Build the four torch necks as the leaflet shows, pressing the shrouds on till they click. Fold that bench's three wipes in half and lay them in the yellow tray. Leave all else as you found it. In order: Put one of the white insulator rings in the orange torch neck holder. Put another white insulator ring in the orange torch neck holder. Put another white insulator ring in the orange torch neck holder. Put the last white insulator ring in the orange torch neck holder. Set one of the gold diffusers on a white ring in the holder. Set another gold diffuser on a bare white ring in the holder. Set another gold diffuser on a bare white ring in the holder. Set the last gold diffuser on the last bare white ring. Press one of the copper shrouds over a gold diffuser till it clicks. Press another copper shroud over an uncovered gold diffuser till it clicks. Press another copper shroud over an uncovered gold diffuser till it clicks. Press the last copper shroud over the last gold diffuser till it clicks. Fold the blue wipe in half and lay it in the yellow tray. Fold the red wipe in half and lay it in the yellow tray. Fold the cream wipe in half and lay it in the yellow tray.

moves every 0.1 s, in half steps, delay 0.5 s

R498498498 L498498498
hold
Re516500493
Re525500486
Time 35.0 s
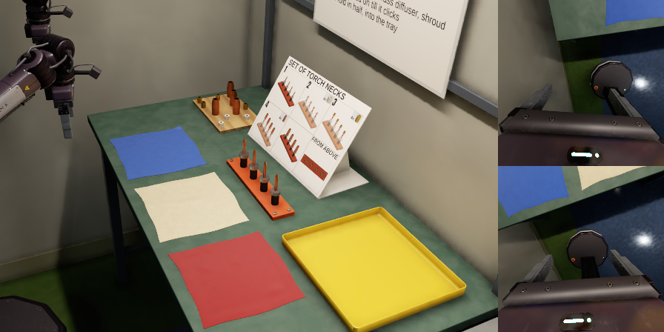C533 R379687587500600500524500403110e331665518 L340678672500600500523500403110e278567681

Re524498488
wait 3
B501500500
B504501498
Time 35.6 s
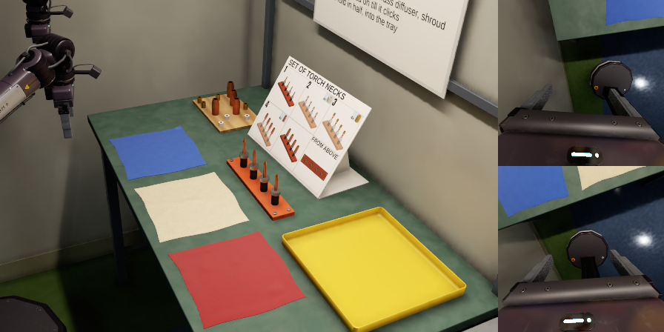C533 R379687587500600500523500403110e333665516 L340678672500600500523500403110e278568681

B510503495
B518505492
B524506489
B530507486
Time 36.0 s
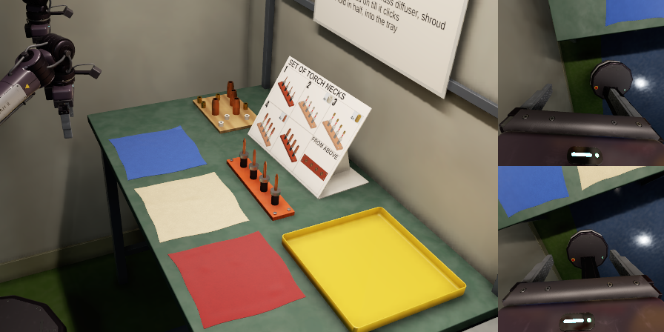C533 R379687587500600500524500403110e335665515 L340678672500600500523500403110e278568681

B535508483
B540510481
B544511480
B548511478
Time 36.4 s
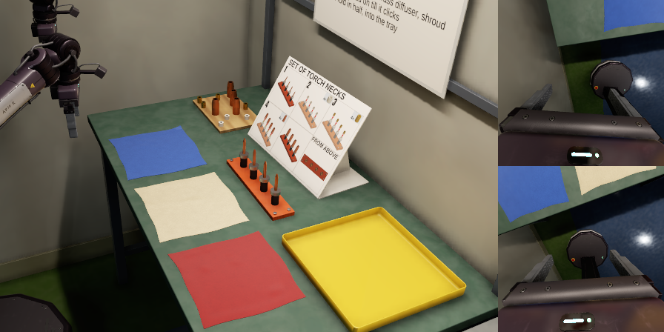C533 R385687588500600500522500402110e338665517 L346678674500600500522500402110e284568684

R498500498 B550511476
B552512475
B554513475
B554512475
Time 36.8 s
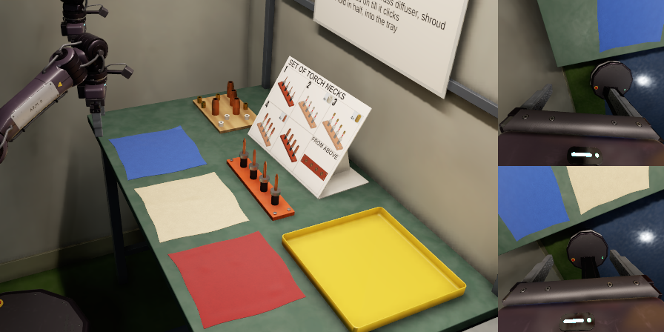C533 R402687591500600500516500401110e350665522 L368678679500600500516500401110e305568691

B553512476
B552512476
B550512477
B546511478
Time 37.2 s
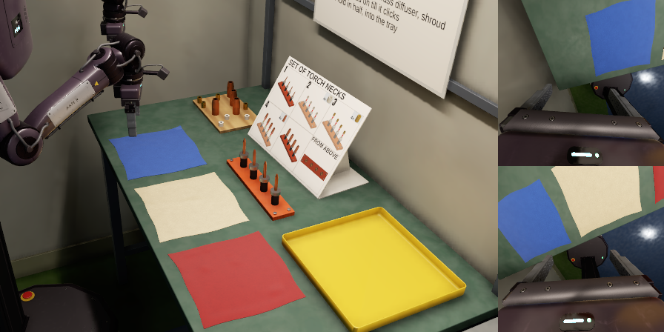C533 R429687593500600500508500400110e373665529 L403678683500600500508500400110e344568702

B543510480
B538509482
B533508484
B528507487
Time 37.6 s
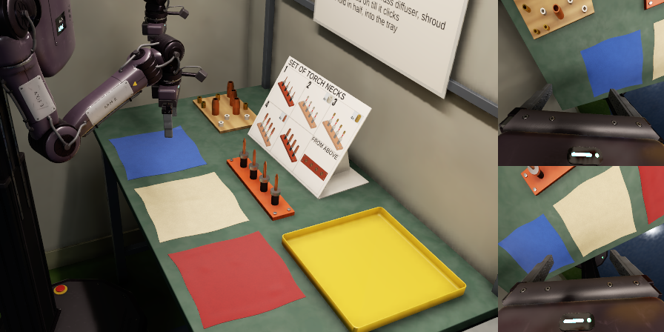C533 R450687593500600500501500400110e388665532 L430678685500600500501500400110e368567706

B522506490
B516504493
B509502495
hold
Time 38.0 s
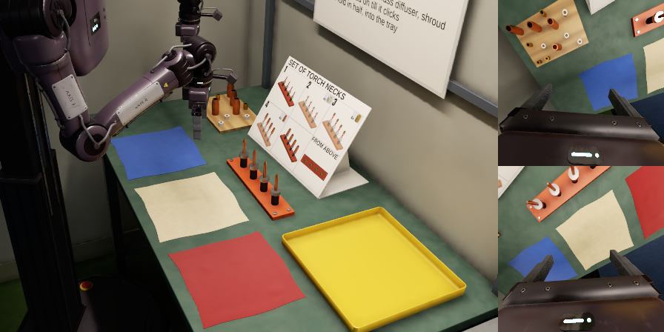C533 R470687592500600500495500400110e404665535 L455678685500600500495500400110e395567710

hold
hold
hold
hold
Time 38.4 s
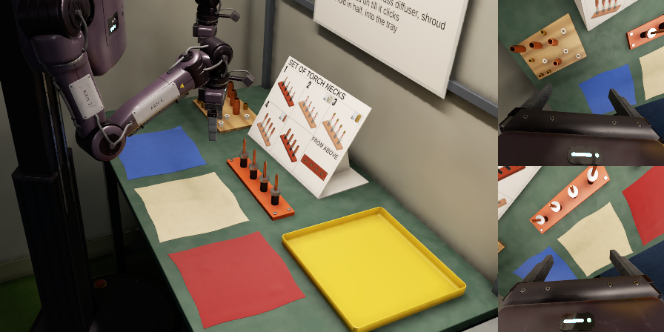C533 R479687591500600500492500400110e413665536 L467678684500600500492500400110e410567711

hold
hold
hold
hold
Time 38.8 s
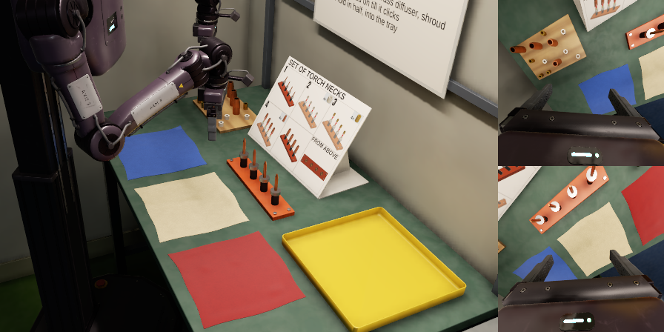C533 R478687590500600500492500400110e414665536 L466678684500600500492500400110e411567711

R496500497 L496500497
R498512498e504512503 L498512498e502518500
R500528498e504528503 L498528500e502532500
R500542500e502538502 L498540500e502544502
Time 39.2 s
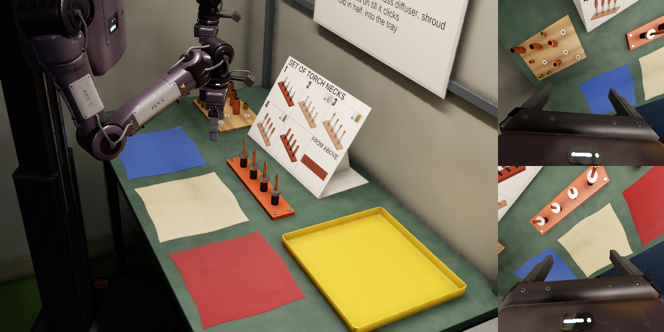C533 R479687590500600500492500400110e414665536 L467678684500600500492500400110e411568711

R498548500e500540502 L498548498e504550503
R496546497e500540502 L496546497e504550503
R496540497e502540502 L496538497e502544500
R498534498e504540503 L496534497e500540500
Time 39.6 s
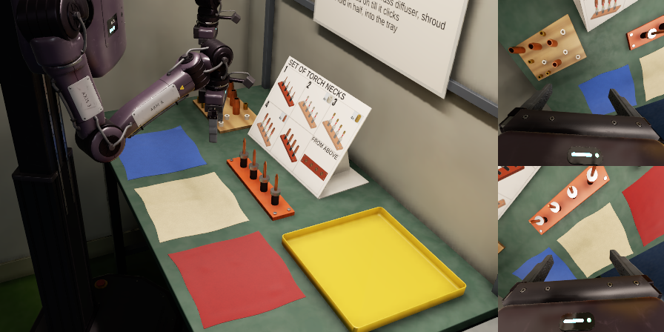C533 R479689590500600500492500400110e414666536 L467680684500600500492500400110e412569711

R498526498e508538503 L496526497e498534498
Re508522503 L498510498e498520498
hold
hold
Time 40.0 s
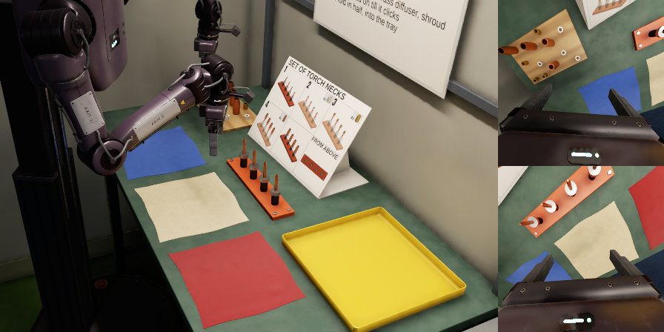C533 R479700590500600500492500400110e413675536 L467691684500600500492500400110e412579712

hold
hold
hold
R505500497499500496500
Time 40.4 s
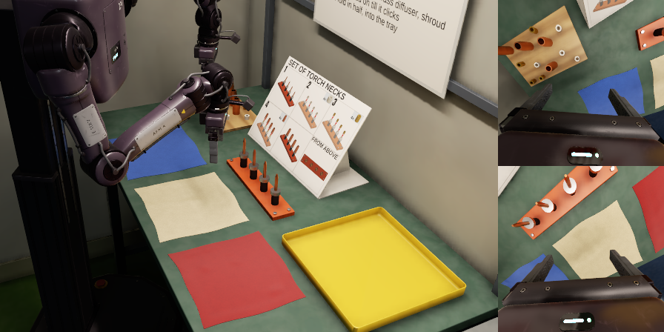C533 R479704590500600500492500400110e414682536 L467695684500600500492500400110e411585711

R519496495498498487500
R538490495496494477500
R556484494494490466500e532494471
R572478493494486456500e540490460
R582468497493482448500e550484448
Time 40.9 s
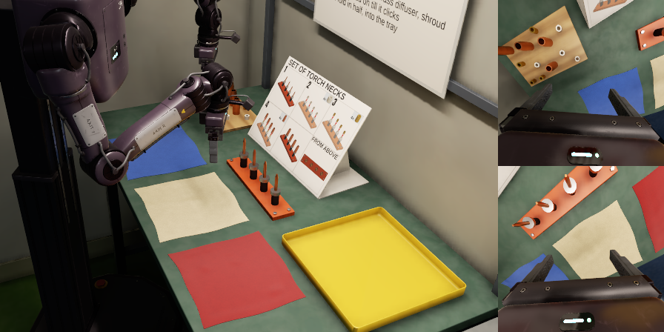C533 R479704590500600500492500400110e414682536 L467695684500600500492500400110e411585711

R585462503496476444500e558474437
R579458510497468447500e562464428
R567462514499460451500e563454422
R551472511500456457500e560444415
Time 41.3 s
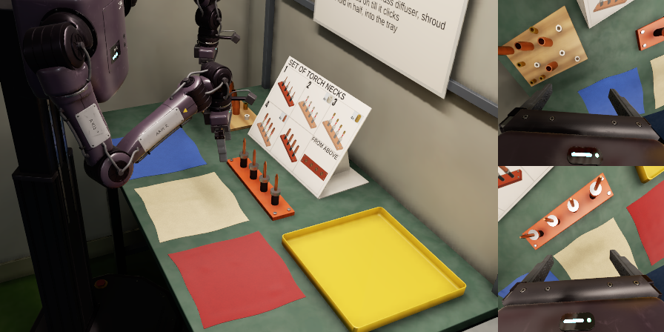C533 R487703590517599497496497400110e419681531 L467695684500600500492500400110e411585711

R531490499499452471500e555432410
R510510479496452487500e544424412
R490528454493456503500e534416413
R475544422489464516500e524410415
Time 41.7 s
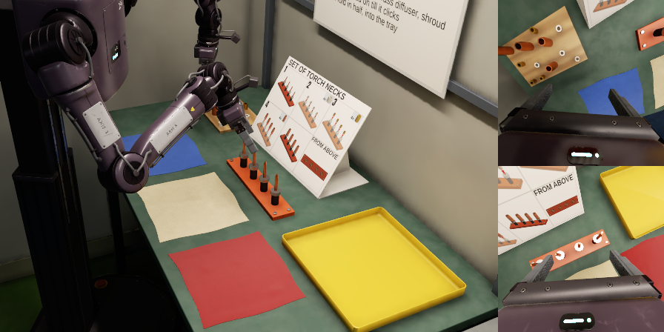C533 R506695591555584500513491401110e431676517 L467695684500600500492500400110e411585711

R463550392484476530500e515408419
R452548363483488540500e501410429
R441538345482500545500e489414435
R433526342481510547500e484420444
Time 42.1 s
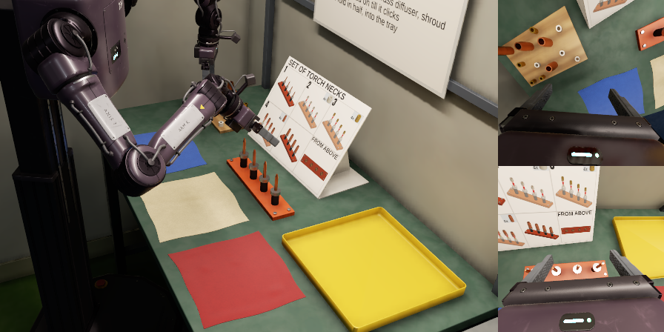C533 R514693591569569520543483412110e443661497 L467695684500600500492500400110e411585711

R428512347483518548500e478430453
R426498359484524544500e473442460
R428490379485526538500e475454471
R438488405488524532500e480462478
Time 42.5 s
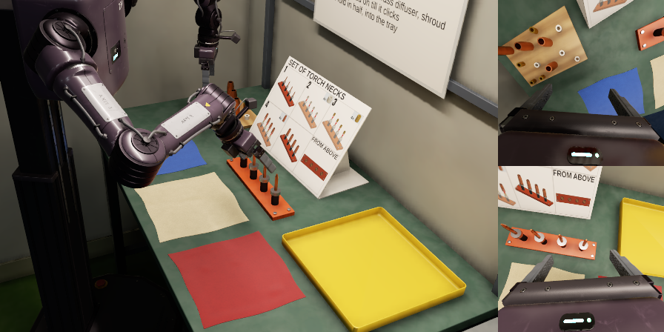C533 R507703568549584524563485424110e445641479 L467695684500600500492500400110e411585711

R450486430491520525500e484472485
R464488453493514517500e490482490
R478494476496508509500e495492495
R491498492
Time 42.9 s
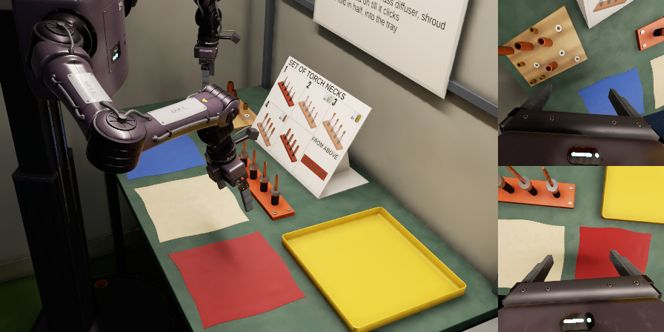C533 R492706535520598509556496417110e439625467 L467695684500600500492500400110e411585711

hold
hold
L500506500500500500495
L502518500500502500482
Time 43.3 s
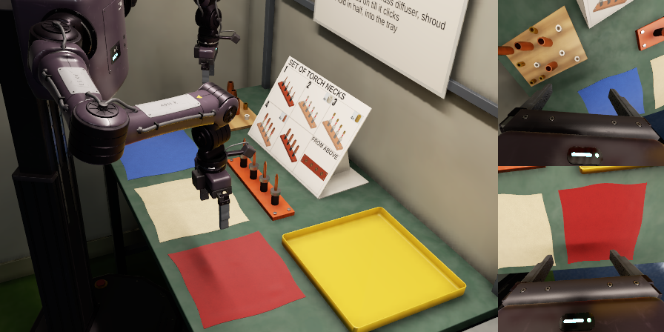C533 R481704518502600501543500410110e434619463 L467695684500600500492500400110e411585711

L508532503500504500500
L513546504500504500463
L517560505500506500500
L519566506500506498463
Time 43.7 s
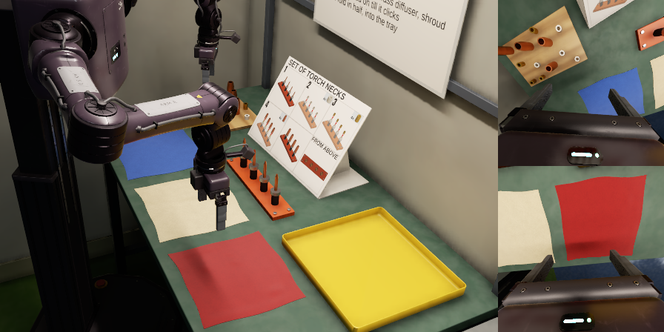C533 R480704517500600500542500409110e434618463 L467695684500600500492500400110e411585711

L521568506500506498500
L521566506500506498478
L515560505502506500500
L514552502502504500495
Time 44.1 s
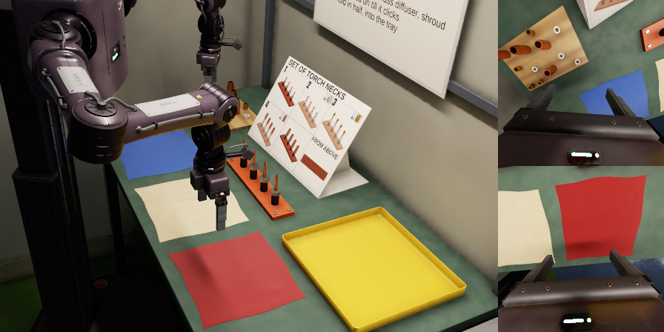C533 R480704517500600500542500409110e434618463 L469703684500600500490500401091e414593713

L510536502500502498500
L506520501500502498500
hold
hold
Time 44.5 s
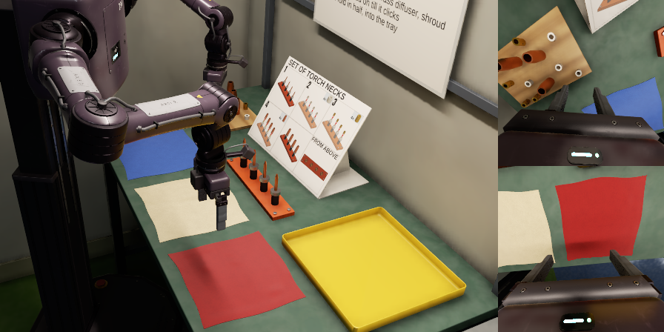C533 R480704517500600500542500409110e434618463 L475718686500600499485499401041e417611715

hold
hold
hold
hold
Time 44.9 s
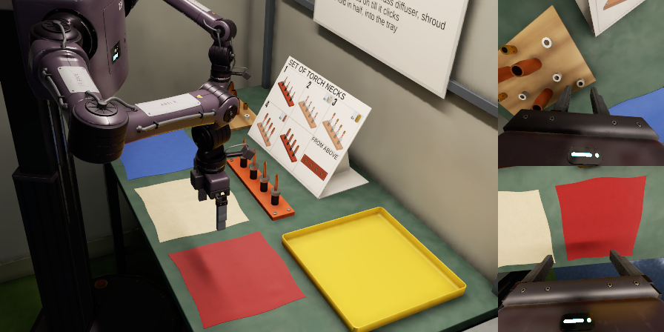C533 R480704517500600500542500409110e434618463 L477727687500600500483500402036e417623713

L496498499
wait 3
L498502500
L498508500500500500497
L496520499
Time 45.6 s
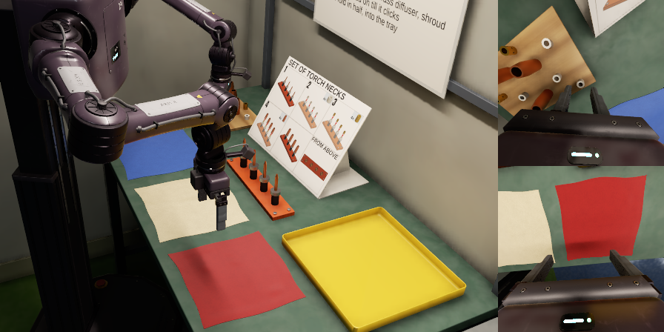C533 R480704517500600500542500409110e434618463 L477727687500600500483500402036e417623713

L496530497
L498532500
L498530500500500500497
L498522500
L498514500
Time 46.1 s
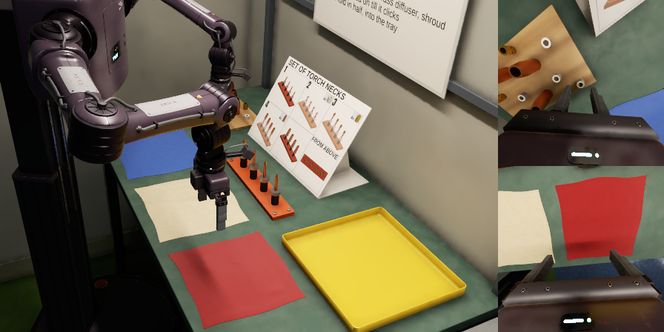C533 R480704517500600500542500409110e434618463 L477728687500600500483500402036e417623713

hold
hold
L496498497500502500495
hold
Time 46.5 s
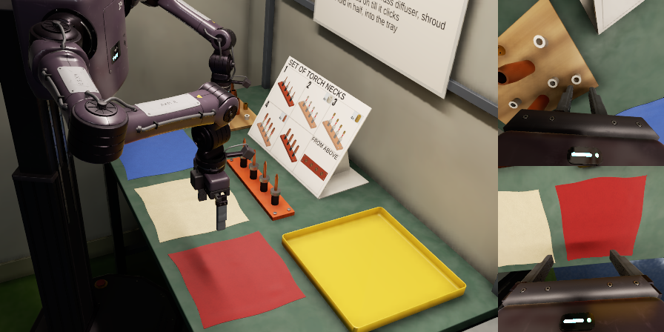C533 R480704517500600500542500409110e434618463 L477735687500600500483500402030e418629712

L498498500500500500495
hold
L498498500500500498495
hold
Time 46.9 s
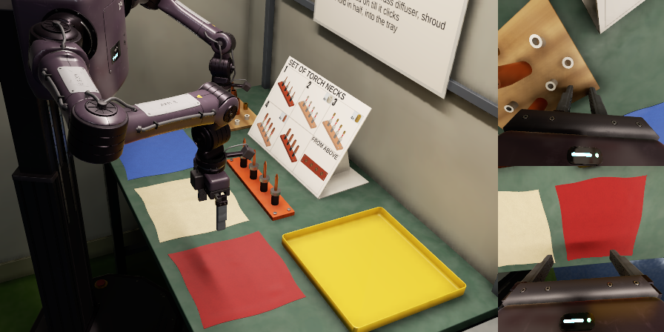C533 R480704517500600500542500409110e434618463 L477737687500600500483500402030e418630711

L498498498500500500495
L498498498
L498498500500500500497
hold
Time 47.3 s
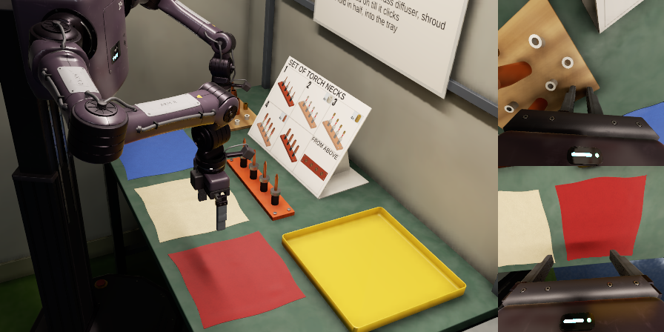C533 R480704517500600500542500409110e434618463 L477737687500600500482500402015e418630712

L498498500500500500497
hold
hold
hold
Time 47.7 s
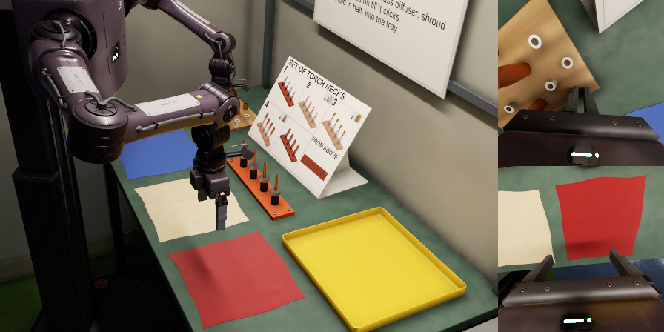C533 R480704517500600500542500409110e434618463 L477737687500600500482500402010e418630711

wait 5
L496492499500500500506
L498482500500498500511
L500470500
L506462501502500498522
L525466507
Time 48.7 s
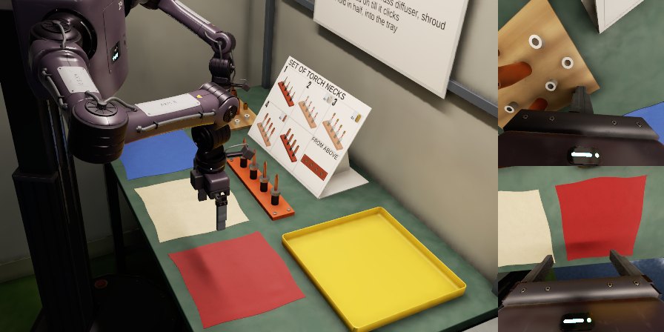C533 R480704517500600500542500409110e434618463 L477737687500600500482500402000e418630711

L541478511500500500513
L548490513
L545494512500500500503
L531496508
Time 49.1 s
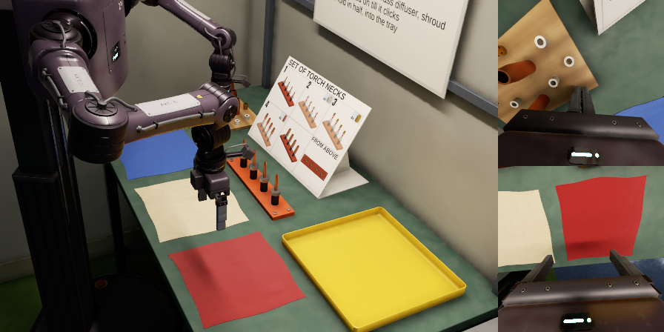C533 R480704517500600500542500409110e434618463 L478733687500600500483500402009e418628712

L518496503
L506498501
L500498500
hold
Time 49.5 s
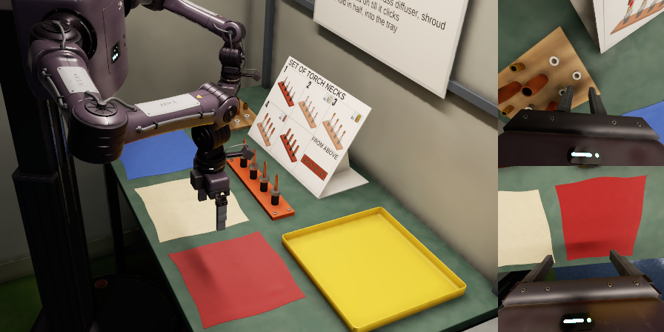C533 R480704517500600500542500409110e434618463 L487729690500600500483500402032e420631711

hold
hold
hold
hold
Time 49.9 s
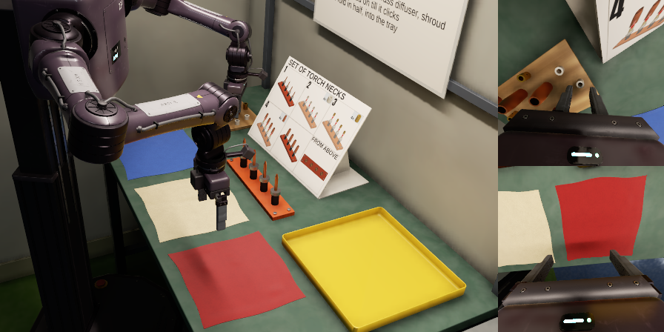C533 R480704517500600500542500409110e434618463 L491728691500600500482500402032e423635709

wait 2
L498502500500500500497
L498508500500500500494
L500518500
L500528500
L500530500
L498528500
L498520500
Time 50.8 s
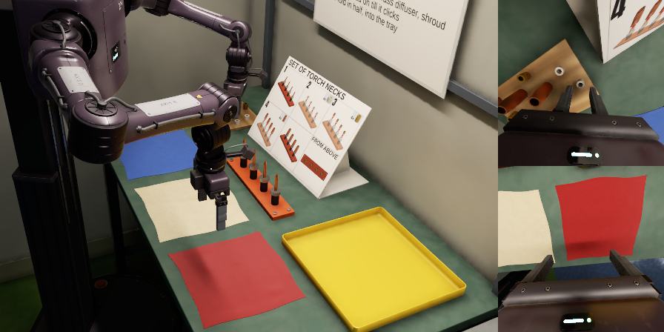C533 R480704517500600500542500409110e434618463 L491729691500600500483500402032e423635709

L498512500
L498504500
hold
hold
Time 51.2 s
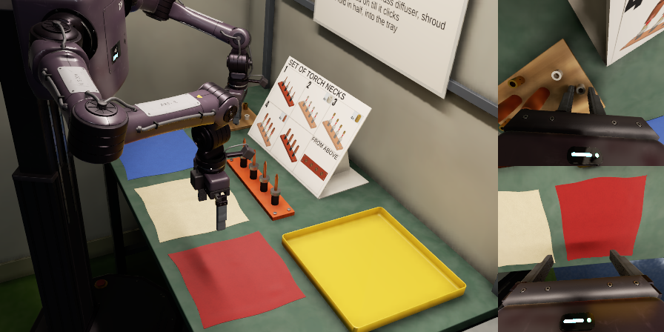C533 R480704517500600500542500409110e434618463 L491735691500600500483500402026e424639707

L498500500500500500497
hold
hold
hold
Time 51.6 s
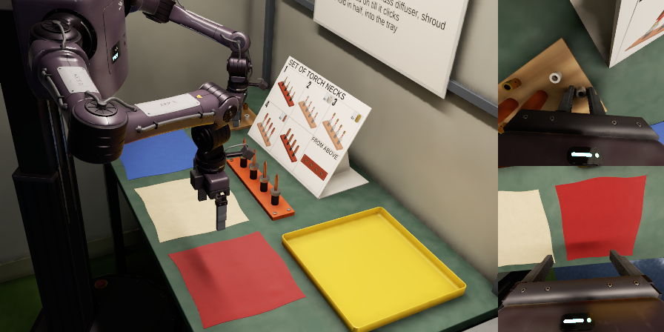C533 R480704517500600500542500409110e434618463 L491738691500600500483500402026e425640706

L498500500500500500497
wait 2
L498500500500500500497
hold
L496500497500500500497
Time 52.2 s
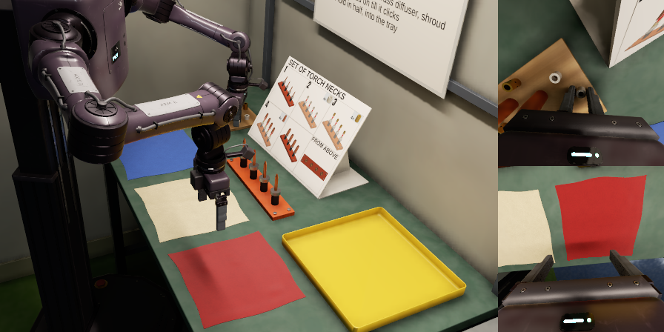C533 R480704517500600500542500409110e434618463 L491738691500600500482500402023e425640706

hold
hold
L498500500
hold
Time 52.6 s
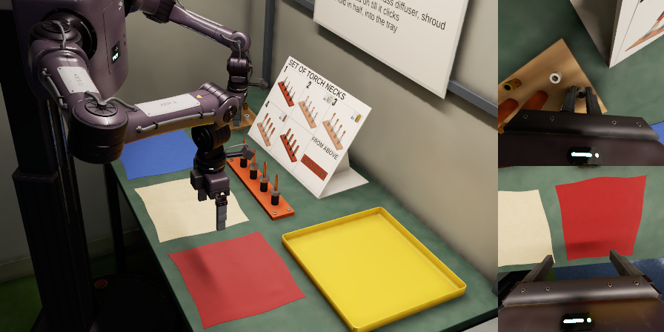C533 R480704517500600500542500409110e434618463 L492738691500600500483500402017e425640706

hold
L498490500
L498478500
L498456498
L497440493
L496432479
L495434462e511470508
L496442444e522470504
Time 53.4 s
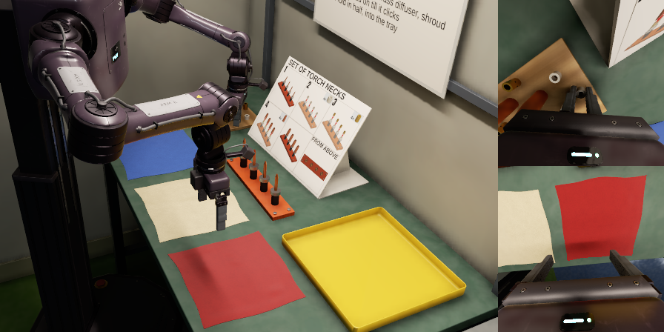C533 R480704517500600500542500409110e434618463 L491737691500600500482500402017e425640706

L494452432e527480499
R498500498 L493456424e532490494
L494458422e536494490
L494460422e543488487
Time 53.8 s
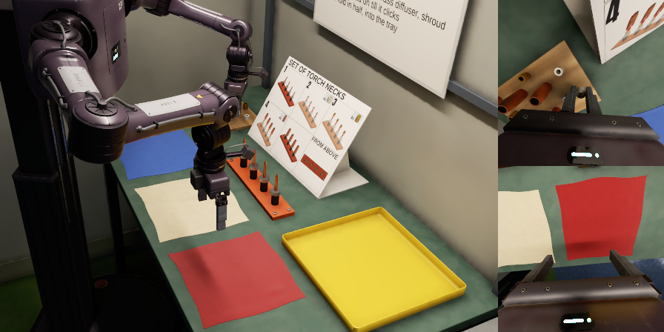C533 R480703517500600500542500409110e434618463 L491724688500600500482500402017e424632709

L493462424e549478487
L500470421e558478480
L506478420e566482471
L513488417e572488462
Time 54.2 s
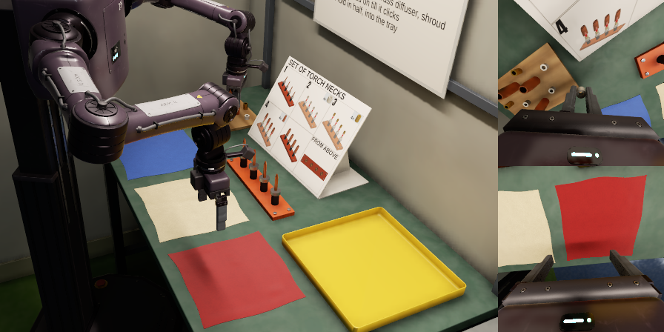C533 R480704517500600500542500409110e434618463 L491714675500600500483500402017e428629709

L517496416e574498452
L520500414e575492446
L520500414e573480442
L516498422e565474443
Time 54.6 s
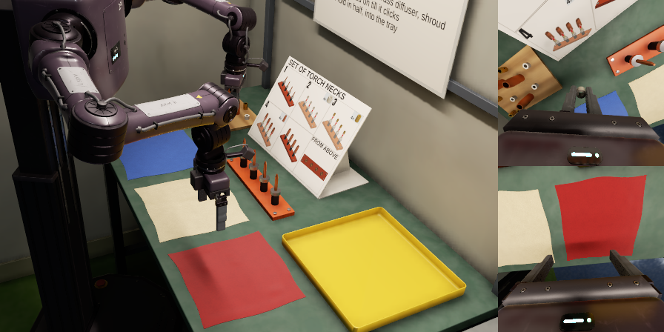C533 R480704517500600500542500409110e434618463 L490707657500600500483500402017e438624707

L514500433e555478445
L511500453e538482458
L505498472e523488472
L502498488
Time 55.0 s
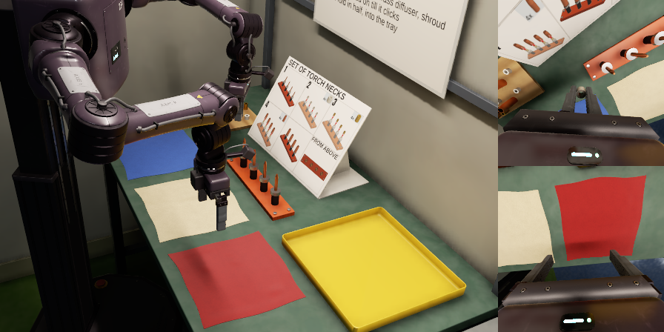C533 R480704517500600500542500409110e434618463 L494706638500600500483500402017e454622697

hold
hold
hold
hold
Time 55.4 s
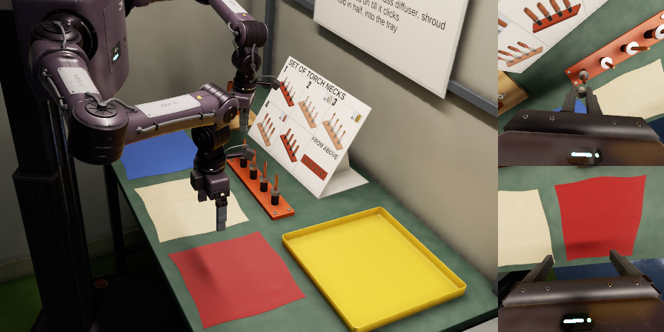C533 R480704517500600500542500409110e434618463 L498706624500600500482500402017e466617686

L498504502
L497510504e505496493
L497516504e508488491
L500518502e508494489
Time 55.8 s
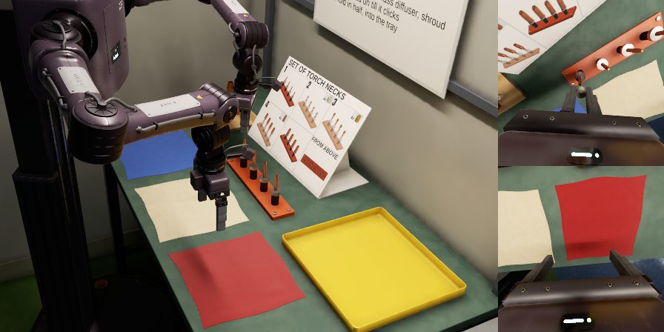C533 R480704517500600500542500409110e434618463 L498706622500600500483500402017e467616685

L498518502
L498512502
hold
L498500502
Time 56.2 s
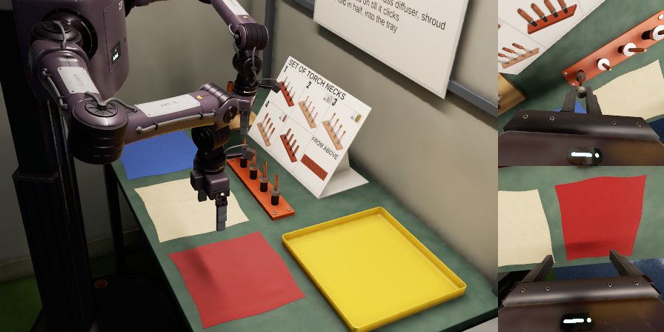C533 R480704517500600500542500409110e434618463 L498707622500600500482500402017e467616685

hold
hold
hold
hold
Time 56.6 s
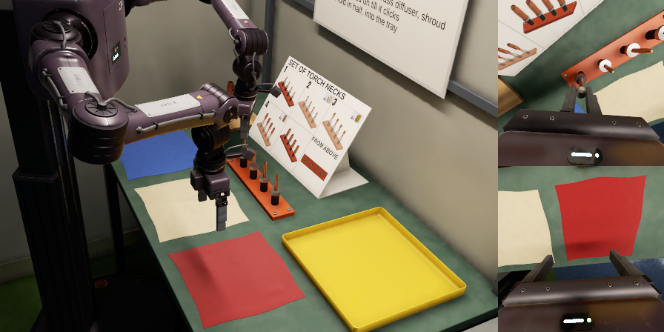C533 R480704517500600500542500409110e434618463 L498711623500600500482500402017e467616684

L498504502
L498508500
L498510500
L500510500
L498508502
L498508502
L498510500
L498510500
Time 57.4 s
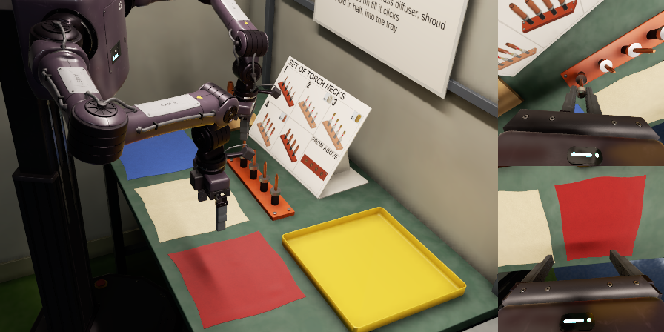C533 R480704517500600500542500409110e434618463 L498712623500600500483500402017e467616684

L498510502
L498510502
L498508500
L498508500
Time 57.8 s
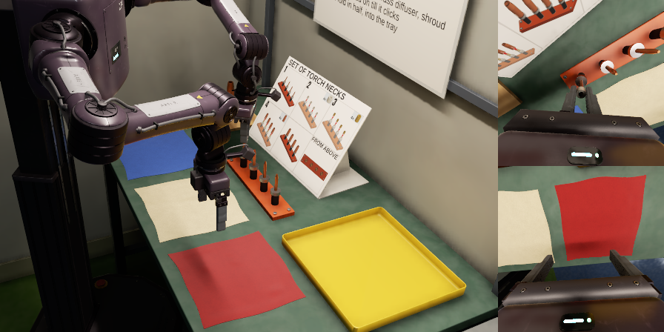C533 R480704517500600500542500409110e434618463 L498715623500600500482500402017e468618683

L498510502
L498510502
L498510502
L498510502
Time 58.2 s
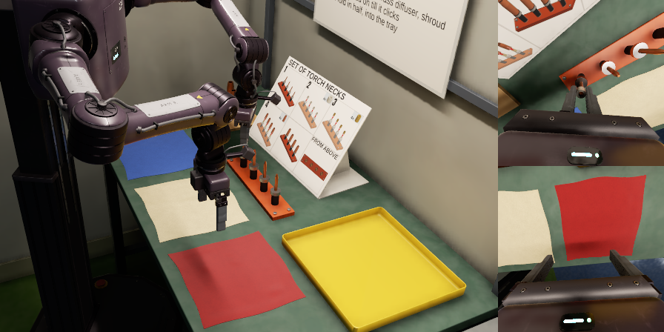C533 R480704517500600500542500409110e434618463 L498717623500600500482500402017e468619683

L498510502
L498508500
L498508500
L498510502
